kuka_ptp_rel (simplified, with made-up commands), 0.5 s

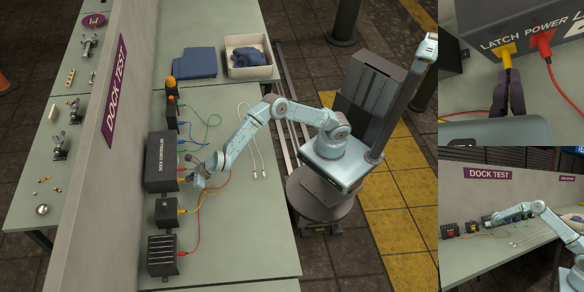R joints 28 51 32 72 106 -48 98, 788 -219 53, 60 -50 -62, -65 -76 0, 4. Torso joints 387. Base. Camera 1162 559 1297, -37 -52 -77, -78 62 -5

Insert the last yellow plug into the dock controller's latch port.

PTP_REL {A1 0.01, A2 -1.23, A3 0.22, A4 1.91, A5 1.35, A6 -0.63, A7 0.06}
GRIP(0.0)
SET_base({forward 0.1, left 0.0, turn_left -0.05})
